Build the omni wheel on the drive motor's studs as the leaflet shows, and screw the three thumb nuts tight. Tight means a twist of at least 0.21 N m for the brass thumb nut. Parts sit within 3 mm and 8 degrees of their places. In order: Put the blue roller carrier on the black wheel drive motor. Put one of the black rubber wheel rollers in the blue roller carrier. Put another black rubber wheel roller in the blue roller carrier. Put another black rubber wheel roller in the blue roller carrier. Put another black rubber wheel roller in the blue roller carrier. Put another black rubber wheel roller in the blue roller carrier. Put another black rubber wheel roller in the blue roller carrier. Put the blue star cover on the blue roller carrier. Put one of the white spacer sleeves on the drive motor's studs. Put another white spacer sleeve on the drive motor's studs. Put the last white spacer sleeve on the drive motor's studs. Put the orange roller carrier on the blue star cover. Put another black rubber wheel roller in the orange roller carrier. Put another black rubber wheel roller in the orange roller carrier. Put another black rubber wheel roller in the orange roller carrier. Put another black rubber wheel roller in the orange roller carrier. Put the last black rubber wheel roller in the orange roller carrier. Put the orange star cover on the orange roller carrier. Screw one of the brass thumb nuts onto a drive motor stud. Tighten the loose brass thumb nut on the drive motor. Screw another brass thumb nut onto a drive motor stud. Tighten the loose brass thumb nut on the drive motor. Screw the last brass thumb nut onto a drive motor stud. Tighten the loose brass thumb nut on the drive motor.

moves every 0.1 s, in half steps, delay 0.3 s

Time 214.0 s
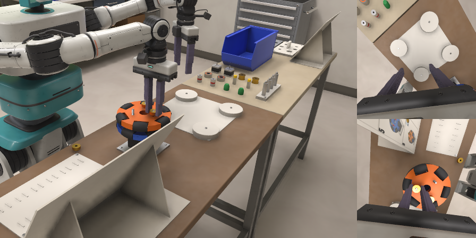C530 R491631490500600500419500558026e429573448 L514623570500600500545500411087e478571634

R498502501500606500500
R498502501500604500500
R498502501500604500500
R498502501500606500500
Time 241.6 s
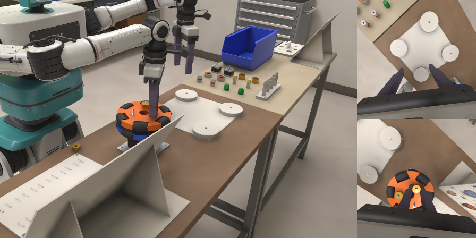C530 R491632490500600500493500400026e429576448 L514623570500600500545500411087e478571634

R500500500500606500500
R500500500500606500500
R500500500500606500500
R501500502500606500500
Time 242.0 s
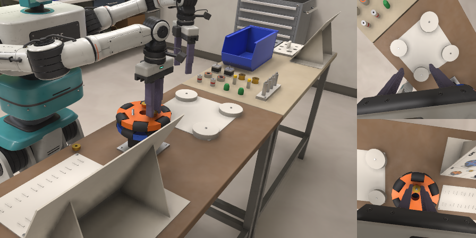C530 R491632490500600500435500424026e429576448 L514623570500600500545500411087e478571634

R501500502500604500500
R500500500500604500500
R500500500500606500500
R500500500500606500500
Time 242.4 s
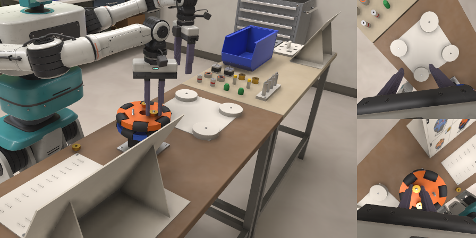C530 R491632490500600500400500496026e429575448 L514623570500600500545500411087e478571634

R500500500500606500500
R500500500500606500500
R500500500500606500500
R500500500500606500500e499486503
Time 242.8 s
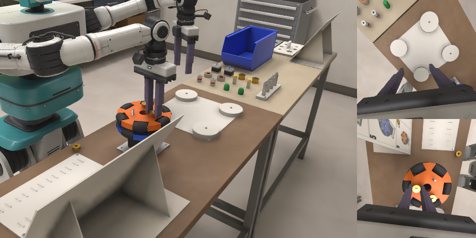C530 R491632490500600500428500570026e429574448 L514623570500600500545500411087e478571634

R500500500500604500500
R500500500500604500500
R501500502500606500500
R501500502500606500500
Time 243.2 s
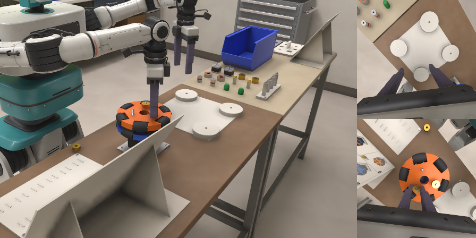C530 R491632490500600500502500600026e428572448 L514623570500600500545500411087e478571634

R501500502500606500500
R501500502500606500500
R501500502500606500500
R501500502500606500500
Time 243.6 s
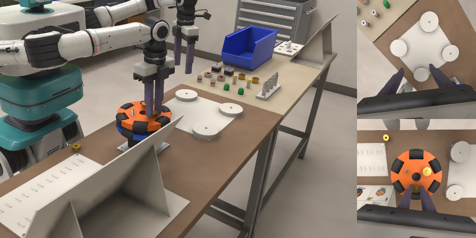C530 R491632490500600500574500567026e428570448 L514623570500600500545500411087e478571634

R500500500500606500500
R500500500500608500500
R499500498500602500500
R500500500500564500500
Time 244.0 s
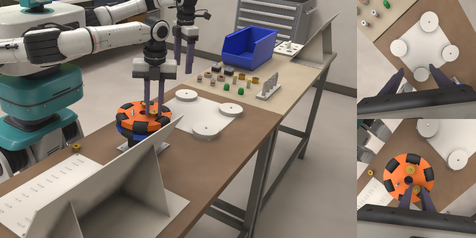C530 R491632490500600500600500494027e428568449 L514623570500600500545500411087e478571634

R500500500500524500500
hold
hold
R500500500500502500510
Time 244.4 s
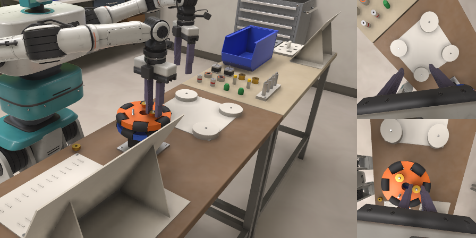C530 R491632490500600500580500440027e428566449 L514623570500600500545500411087e478571634

hold
hold
hold
R500498500
R497484499
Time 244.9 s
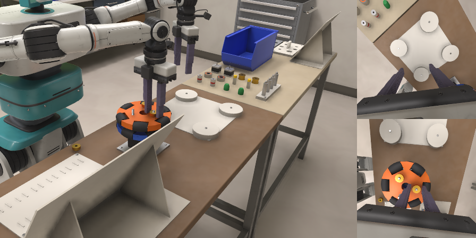C530 R491632490500600500580500440037e428566449 L514623570500600500545500411087e478571634

R496470500500494500500
R482472499500474500500
R464484498501450502500
R449494498501428502500
R441498500500416500500
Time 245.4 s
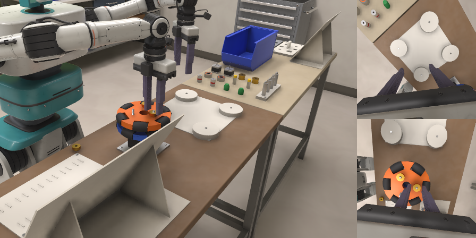C530 R490629490500600500581500441037e427565449 L514623570500600500545500411087e478571634

R438500499500412500500
R437500497501410502500
R437500497501410502500
R437502497501410502500
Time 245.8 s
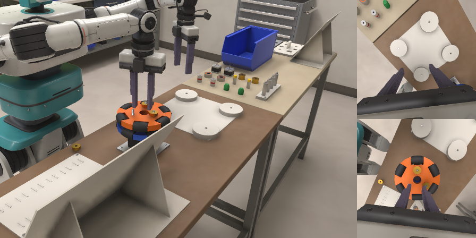C530 R480626489500600500599500488037e422564441 L514623570500600500545500411087e478571634

R438508498501410502500
R438514499501412502500
R440522498498412501500
R440534498498410501500
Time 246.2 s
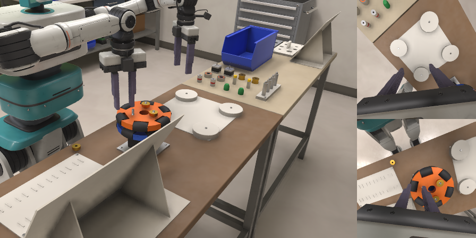C530 R466626489501600500584499555037e416566432 L514623570500600500545500411087e478571634

R438550499501410502500
R437564497501410502500
R437572497501410502500
R438574498501410502500e480542478
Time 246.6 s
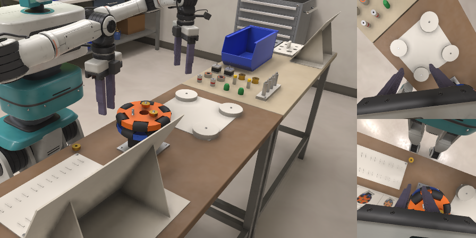C530 R452632488501600500529500596037e412571426 L514623570500600500545500411087e478571634

R438572499500412500500e479538481
R440568498500416500500e480536485
R454554498500434500500
R470534500500456500500
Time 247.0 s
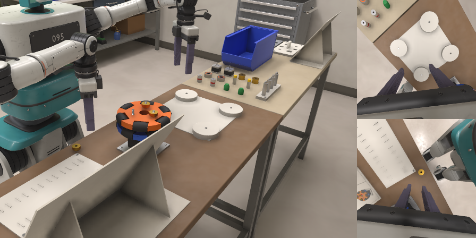C530 R438647488500600500460500592037e407581419 L514623570500600500545500411087e478571634

R485516500501478502500
hold
hold
hold
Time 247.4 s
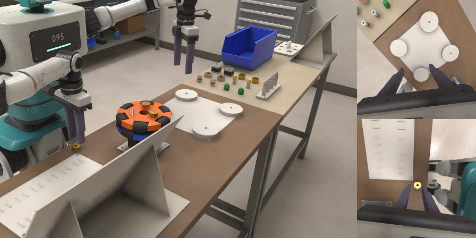C530 R428659488501600500420501560037e403588417 L514623570500600500545500411087e478571634

R500514500
R502528499
R502532499
R500528500
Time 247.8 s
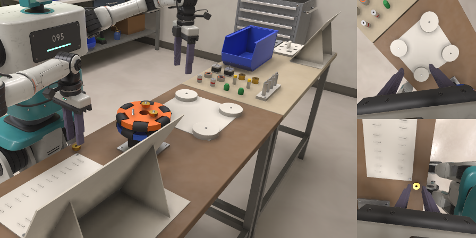C530 R427660488500600500419500558037e403588416 L514623570500600500545500411087e478571634

R500516500
hold
hold
R498500501500500500480
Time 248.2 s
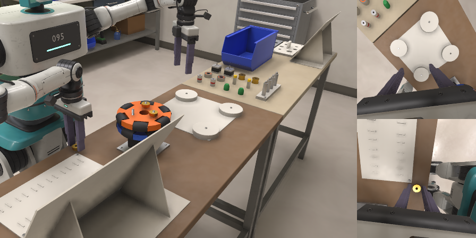C530 R428666487500600500419499559037e403592417 L514623570500600500545500411087e478571634

hold
R500500500
hold
hold
hold
